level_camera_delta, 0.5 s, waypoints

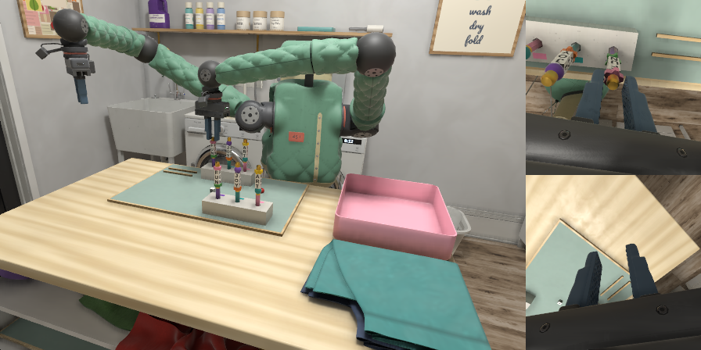R -552 172 1052, 0 100 0, -60 0 80, 28. L -164 301 1136, 0 100 0, -90 0 43, 21. Camera 1322, 1 36 93, 100 -3 0

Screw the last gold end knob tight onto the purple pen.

R500500500 L500499499499382499500
